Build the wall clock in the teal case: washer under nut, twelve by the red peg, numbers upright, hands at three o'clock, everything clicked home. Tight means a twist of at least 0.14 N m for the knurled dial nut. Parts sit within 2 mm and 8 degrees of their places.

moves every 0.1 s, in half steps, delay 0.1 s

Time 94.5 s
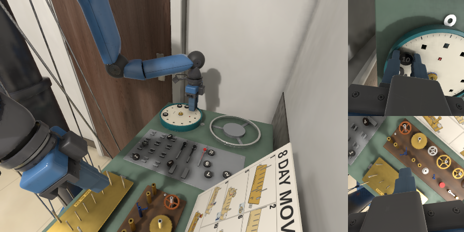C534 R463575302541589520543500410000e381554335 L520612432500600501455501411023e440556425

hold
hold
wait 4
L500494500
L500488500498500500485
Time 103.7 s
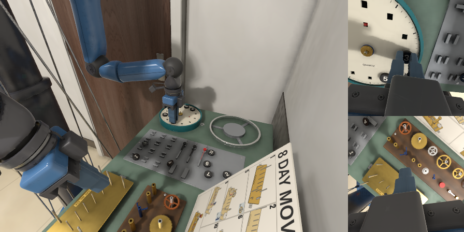C534 R463575302541589520543500410000e381554335 L497611406500600500453500411013e420556427

L498528500
L498530500
hold
hold
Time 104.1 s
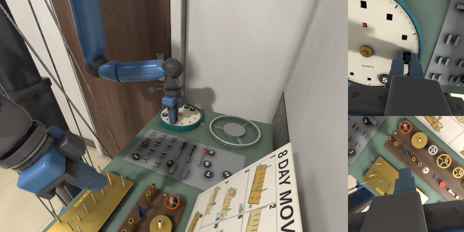C534 R463575302541589520543500410000e381554335 L497612405501600500454501411013e420556427

L498496500
L496468498498504502521
L487458483490528503500
L470470468482556505500
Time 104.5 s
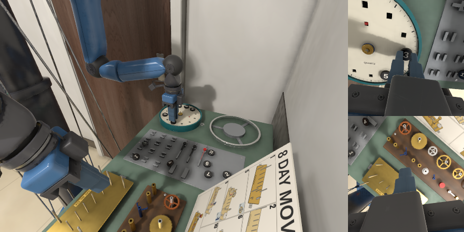C534 R464575302541589520543500410000e381554335 L496608405499600499450498414013e420556427

L459484459476570504500
L455492453472574500500
L453496453470574498500
L455498453470572496500
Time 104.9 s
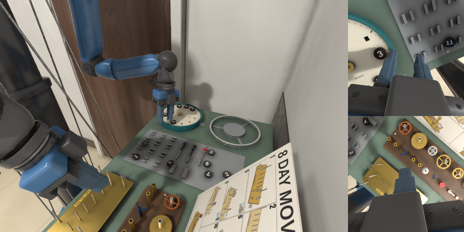C534 R463575302541589520543500410000e381554335 L487605395492598482413485453034e416556429

L457500453469570492500
L457500453469566490500
L457506455469564488500
L459516461469560486500
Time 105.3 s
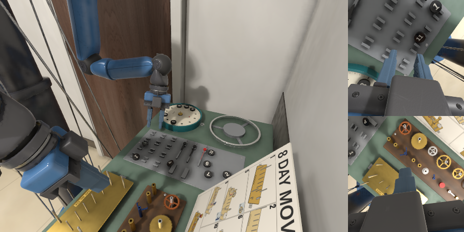C534 R464575302541589520543500410000e381554335 L477605385484593466401486508034e411555431

L468528468473548486500
L478532477479534489500
L491520489488518495500
hold
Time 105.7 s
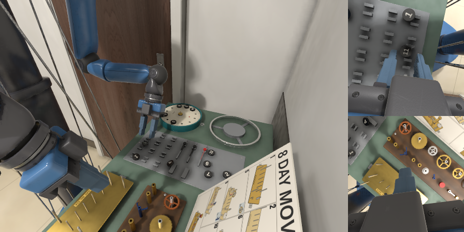C534 R463575302541589520543500410000e381554335 L470610379479587456409499541034e408554433

L500500502
hold
hold
hold
hold
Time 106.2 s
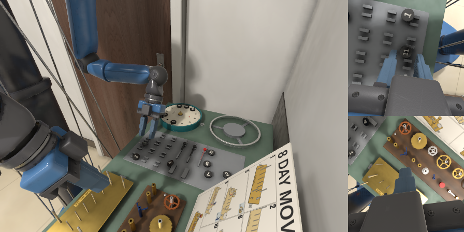C534 R463575302541589520543500410000e381554335 L470611379479587455409500542034e408554433

L498498500
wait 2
L500500500
hold
L498510494502502498500
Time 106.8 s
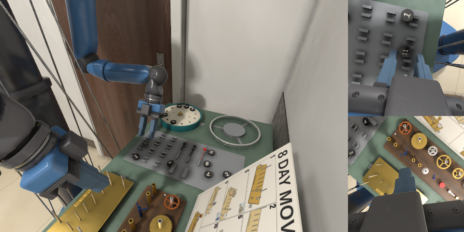C534 R463575302541589520543500410000e381554335 L470610379479587455409500542034e408554433

L495530486
L493534484502500500500
L495520490
L500508496
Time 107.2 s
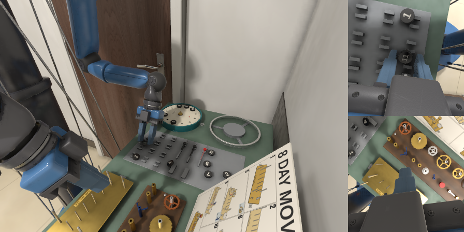C534 R463575302541589520543500410000e381554335 L469616376479588457409499542034e409554434

hold
hold
L500500500500500500466
hold
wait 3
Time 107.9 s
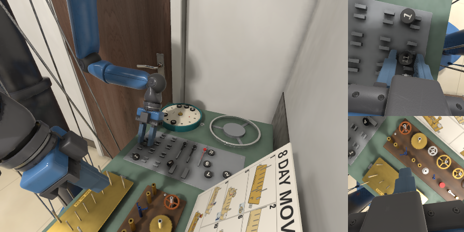C534 R463575302541589520543500410000e381554335 L469617376479588457409499542034e409554434

hold
L506498496500500498500
hold
hold
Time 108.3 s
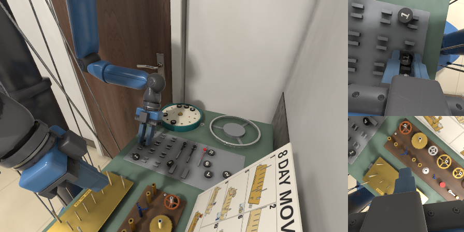C534 R463575302541589520543500410000e381554335 L468617376479588457409499542024e409554434

hold
hold
hold
L500500502
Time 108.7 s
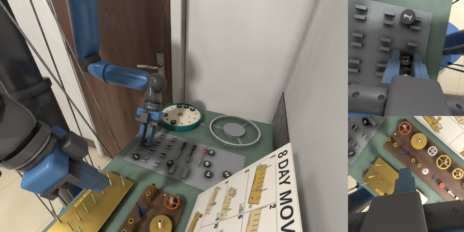C534 R464575302541589520543500410000e381554335 L469617376480588457409500542024e409554434

L502492506
L507474512
L515456519502500498500
L526442526506500498500
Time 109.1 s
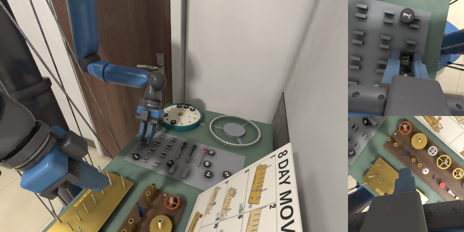C534 R463575302541589520543500410000e381554335 L470614377480588457409500542024e408554434

L543448539512500495500
L562468554518502493500
L575486563520502493500
L581498566519500491500
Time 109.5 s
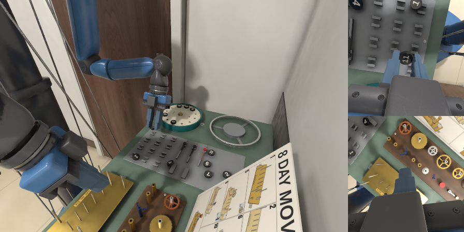C534 R463575302541589520543500410000e381554335 L479604386483592464409500542024e412555430

L581502566521500490500
L579504566521500490500
L579502568519502491500
L581502568519502491500
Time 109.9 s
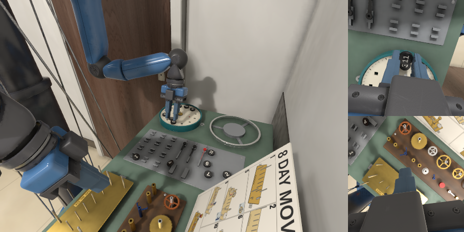C534 R463575302541589520543500410000e381554335 L497603400489597478409500542024e424557425

L581502568521500490500
L581502568521500490500
L572504559519502491500
L555506546515502491500
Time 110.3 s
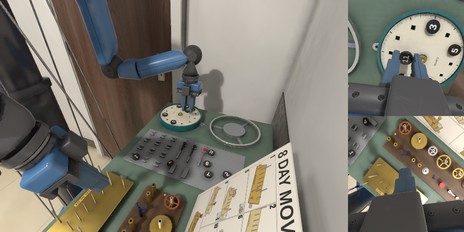C534 R463575302541589520543500410000e381554335 L514604416496600492410500543024e438556424

L534506530510500493500
hold
L502500502502500500500
hold
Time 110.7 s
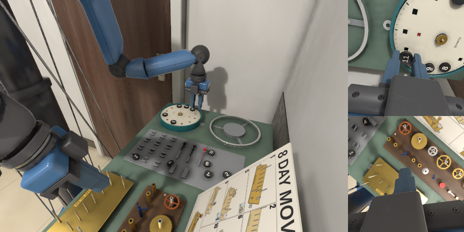C534 R463575302541589520543500410000e381554335 L523605423500600500410500543024e443556424

hold
L500514500500502500500
L498528500502502502500
L498528502502502502500
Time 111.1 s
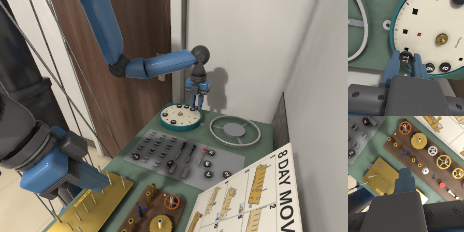C534 R463575302541589520543500410000e381554335 L523606422500600500410500544024e443556424

L500520502
L500514500
L500510498500500500510
L500504500500500500505
